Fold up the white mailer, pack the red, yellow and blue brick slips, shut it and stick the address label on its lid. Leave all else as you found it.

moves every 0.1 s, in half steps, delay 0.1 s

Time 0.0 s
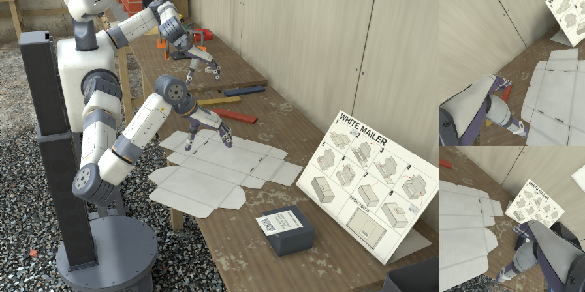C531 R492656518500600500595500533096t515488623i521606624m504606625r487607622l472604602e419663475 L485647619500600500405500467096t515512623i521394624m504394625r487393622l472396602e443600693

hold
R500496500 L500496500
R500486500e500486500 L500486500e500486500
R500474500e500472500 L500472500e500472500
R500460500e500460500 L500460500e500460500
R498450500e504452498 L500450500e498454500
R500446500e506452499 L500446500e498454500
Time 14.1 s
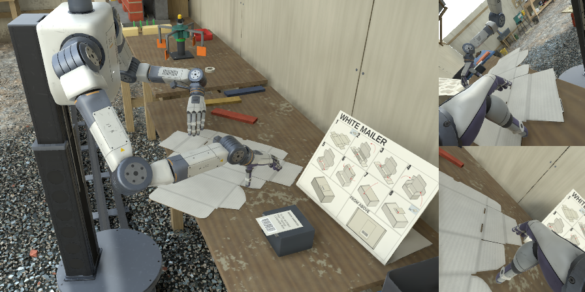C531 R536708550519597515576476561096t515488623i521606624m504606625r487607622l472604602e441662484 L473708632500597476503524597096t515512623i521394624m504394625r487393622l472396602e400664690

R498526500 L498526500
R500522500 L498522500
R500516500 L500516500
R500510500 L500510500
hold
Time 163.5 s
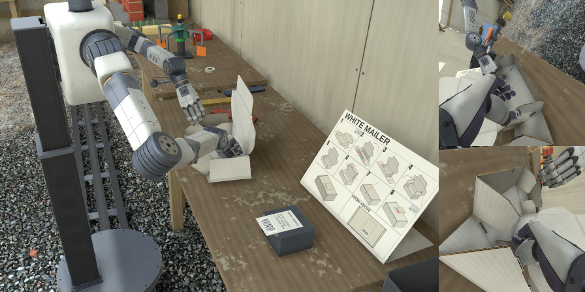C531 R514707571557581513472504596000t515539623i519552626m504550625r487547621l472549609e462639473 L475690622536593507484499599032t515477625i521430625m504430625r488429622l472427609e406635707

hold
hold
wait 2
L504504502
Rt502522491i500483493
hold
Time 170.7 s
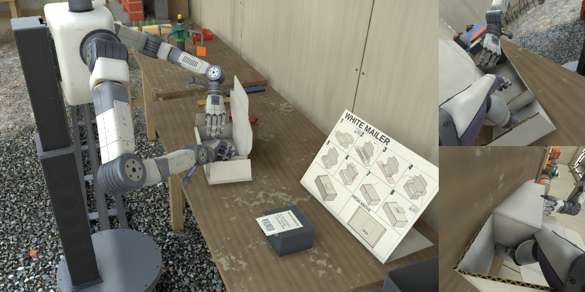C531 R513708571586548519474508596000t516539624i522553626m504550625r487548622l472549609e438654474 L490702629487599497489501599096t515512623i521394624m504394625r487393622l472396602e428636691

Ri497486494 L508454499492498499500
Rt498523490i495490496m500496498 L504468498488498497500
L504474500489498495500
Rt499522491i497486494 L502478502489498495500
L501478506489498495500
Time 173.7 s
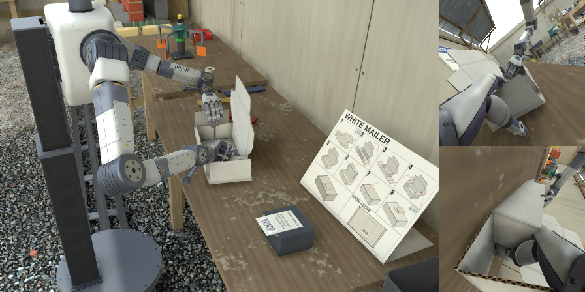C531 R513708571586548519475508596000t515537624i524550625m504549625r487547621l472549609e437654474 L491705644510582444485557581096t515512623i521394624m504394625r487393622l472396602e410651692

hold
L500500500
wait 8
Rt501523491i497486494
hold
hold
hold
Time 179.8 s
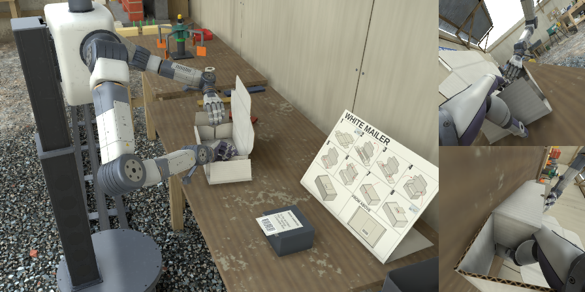C531 R513708571586548519475508596000t515537624i521551625m504549625r487547621l472549609e438654474 L493702637510584446485554583096t515513623i521394624m504394625r487393622l472396602e412651692

L508472467496500500500
L508474465494500499500t500497501
L508478463490500499500t500495502
L509482461488500499500
L509486459486500498500t499494502
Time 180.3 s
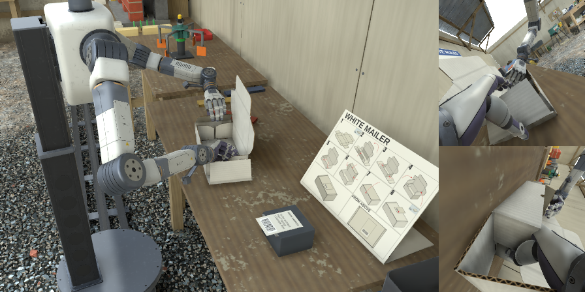C531 R513708571586548519474508596000t515537624i521551625m504549625r487547621l472549609e438654474 L494695629510583445485556581096t515515622i521394624m504394625r487393622l472396602e412650692

L509488461488500497500
L505494474t500495501
Lt500496501
hold
hold
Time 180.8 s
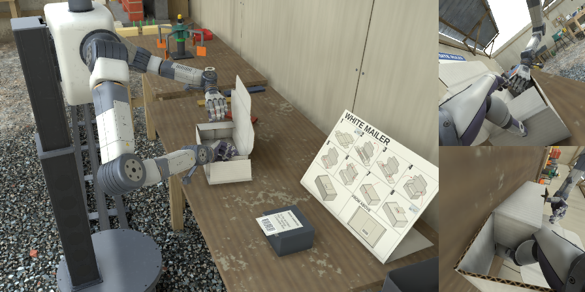C531 R513708571586548519474508596000t515537624i521551625m504549625r487547621l472549609e438654474 L495692622511578439486562577096t515511623i521394624m504394625r487393622l472396602e413652689

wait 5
Lt500498500
hold
hold
Lt501498500
Lt501498500
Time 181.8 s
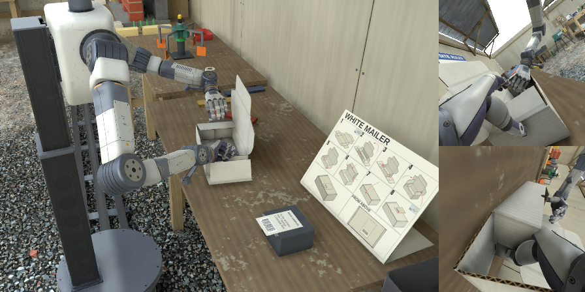C531 R513708571586548519474508596000t515538624i521551625m504549625r487547621l472549609e438654474 L495692622511578439486562577096t515511623i521394624m504394625r487393622l472396602e413652689

Lt501498500
Lt501498501
L502500498
hold
hold
hold
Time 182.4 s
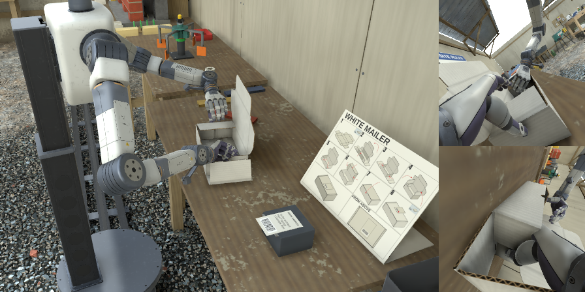C531 R513708571586548519474508596000t515538624i521551625m504549625r487547621l472549609e438654474 L495692622512578439486562577096t516511623i521394624m504394625r487393622l472396602e413652689

Lt500497500
hold
hold
hold
hold
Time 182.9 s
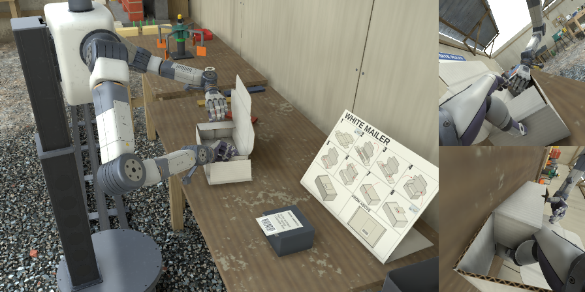C531 R513708571586548519474508596000t515538624i520551625m504549625r487547621l472549609e437654474 L495692622512578439486562577096t516510623i521394624m504394625r487393622l472396602e413652689

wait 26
Ri499484493r500499500
hold
Lt499498501
hold
hold
hold
hold
hold
hold
hold
hold
hold
Lt500498500
hold
Lt500498500
Lt500497501
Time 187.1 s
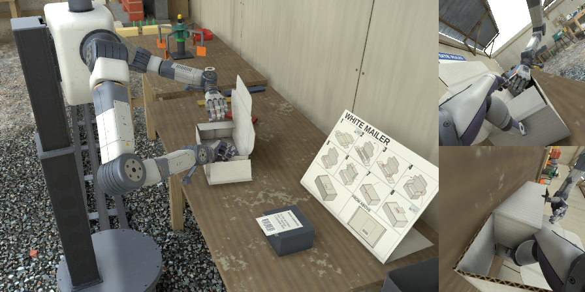C531 R513708571586548519474508596000t514538624i518551625m504549625r487547622l472549609e438654474 L495692622512578439486562577096t515510623i521394624m504394625r487393622l472396602e413652689

L500502500t499492503i500510501m500507500r500507500l500505503
L499506506t499493502i500516501m500512500r500512500l500509505
L499510510498500500500t500495501i500514501m500512500r500512500
L499510510t500499500i500512500m500512500r500512500l501509504
L499508506i500505500m500512500r500512500l501511503
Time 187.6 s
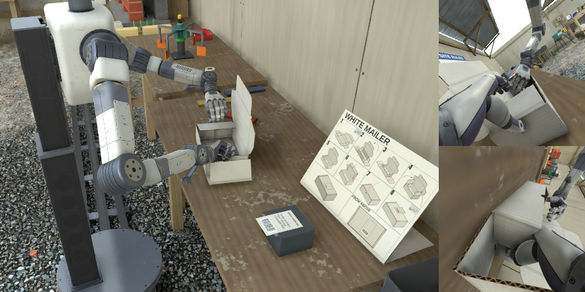C531 R513708571586548519474508596000t514538624i518551625m504549625r487547622l472549609e438654474 L495693623512578438486563577082t515506624i521410626m504406625r487406622l472404607e413653689

L499506506i500504500m500510500r500505500l500510502
L500504504498502500500i500503500m500505500r500505500
L502504504t500493502i500502500m500499500r500505500l500504500
L502504504498500500500t500489502i500503500m500499500
L501506506t500489502i500503500r500504500l500503500
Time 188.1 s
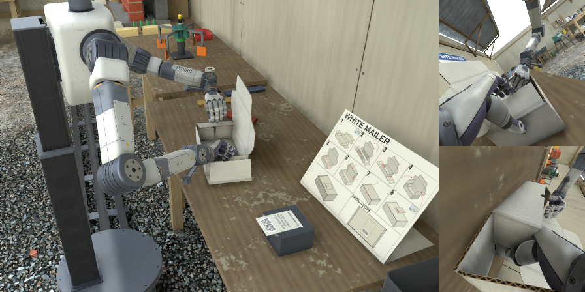C531 R513708571586548519475508596000t514538624i518551625m504549625r487547622l472549609e437654474 L495694625511577438487563576074t515505625i521417625m504416625r487418622l473417609e413653688

L499504506498500500500m500501500l500501500e500498504
L500504504496500500500t500495500l500501500e502498502
L500504504498500500500i500501500m500501500r500501500
Rt503522491r501498499 L500506502502500500500t500497500i500501500m500501500r500501500l500501500
L502506502508500503500t500496500i500502500m500502500r500502500l500502500
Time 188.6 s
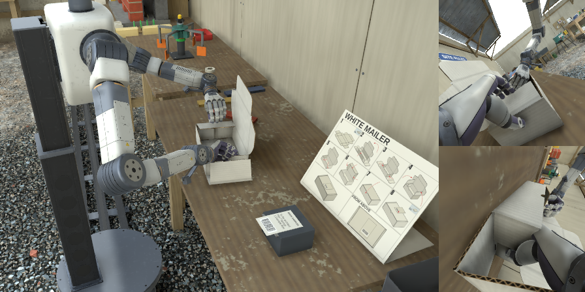C531 R513708571586548519475508596000t514538624i518551625m504549625r487547622l472549609e437654474 L494695626512576436487565575064t515497625i521420625m504417625r488421622l473419609e413653689

L502504500510500503500m500502500r500502500
L502504496512500503500i500502500m500502500r500502500l500502500
L501508492518500502500t500497500i500502500m500502500r500502500l500502500
L503510490526500505500t500496500i500502500m500502500r500502500l500502500
L503510490530500506500i500502500m500502500r500502500l500502500
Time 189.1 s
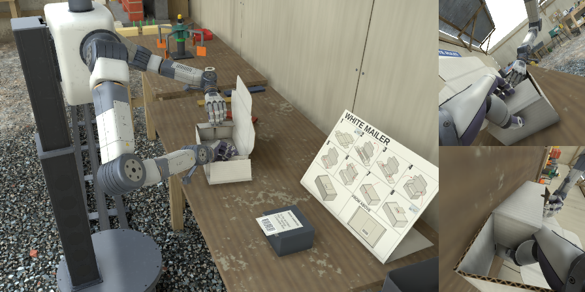C531 R513708571586548519475508596000t514538624i518551625m504549625r487547622l472549609e437654474 L494697626510583446485555582058t515494625i521423626m504420625r488424622l472422609e413651690

L503512490532500506500t500496500i500503500m500503500r500502500l500502500
L503514490532500506500r500503500l500502500
L503516488534500506500t500496499i500503499m500503499r500503500l500502500
L503516488533500508500t500495499i500503499m500503499r500503500l500503500e532462506
L503516490533500508500t500494499i500504499m500504499r500503500l500504500
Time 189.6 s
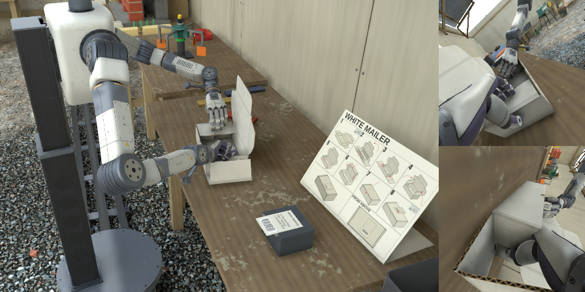C531 R513708571586548519475508596000t514538624i518551625m504549625r487547622l472549609e437654474 L495700625506594467483533593052t515491625i521426625m504423625r488427622l472425609e418645692

L503516492530500506500t501494500i500505500m500504500r500504500l500505500
L501514492524500503500t501494500i500505500m500504500r500505500l500504500
L501516494520500504500t500493500i500504500m500504500r500504500l500504500
L500516496518500504500t500494500r500503500
L502512496t500496500i500501501
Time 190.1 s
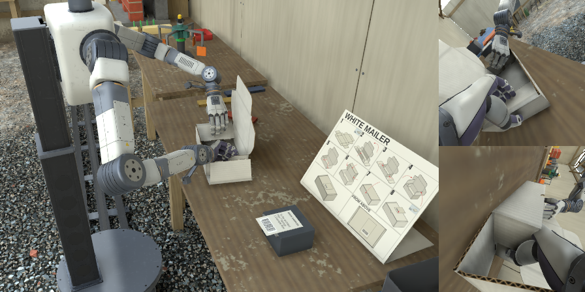C531 R513708571586548519475508596000t514538624i518551625m504549625r487547622l472549609e437654474 L495703624501600492482508598042t515488624i521432625m504430624r488434622l472432609e425637692

Lt500498500i500499501m500500501
Lt500499500
Li500499500
Lt500499500i500499500
L500512502504500500500t500493500i500501500m500501500
L497522508506500503500t500492499i500502499
L497526510506500503500t500489499i500505499m500504499l500503500
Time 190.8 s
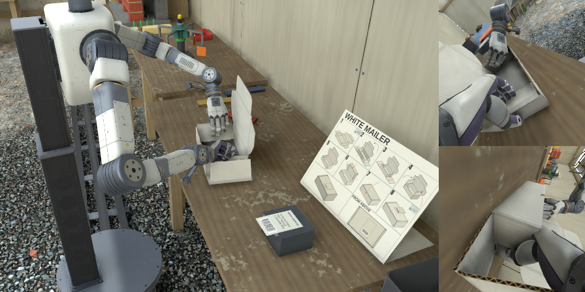C531 R513708571586548519475508596000t514538624i518551625m504549625r487547622l472549609e437654474 L495704624501600495482505598044t515490625i521431625m504430625r488435622l472433609e427636691

L497526510i500505499r500501500l500504500
L497522508i500505500m500504500r500502499l500504500
L497520508t501494500i500505500m500503500l500503500
L499520506t501494500i500505500m500503500r500501500l500503500
L500520504t500496500m500503500r500499500l500503500
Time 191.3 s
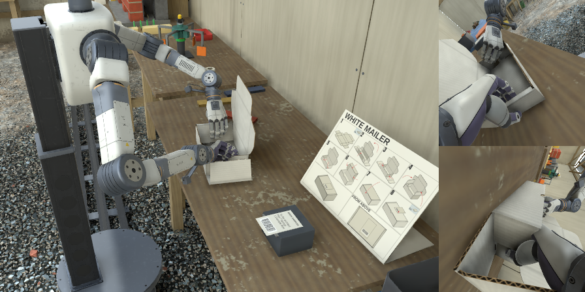C531 R513708571586548519475508596000t514538624i518551625m504549625r487547622l472549609e437654474 L494709626500600499482501598029t515480624i521437625m504435625r488436621l472437609e426638690

L500520502t500499500
L500520500t500501500i500501500
L500516500t500502500m500500501
Lm500499500r500499501
Lt500501500i500501500
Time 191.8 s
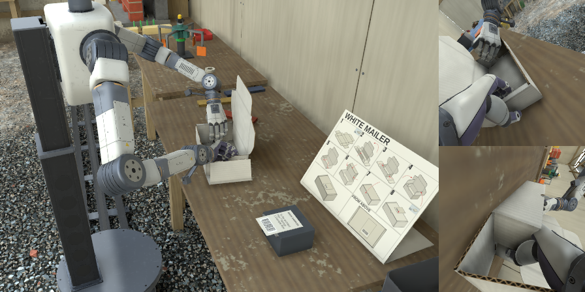C531 R513708571586548519475508596000t514538624i518551625m504549625r487547622l472549609e437654474 L494713626500600499482501598027t515480624i521438625m504437625r488436621l472440609e426640689

hold
Lt500501500i500501500
L502504504t500497500i500503499m500501500r500501500
L499504508500504500500t501486497i500508497m500504499r500503499
L497504510500510500500t502479495i499512496m500506498r500504499
L497504512502512500500t502481495i499513496m500507498
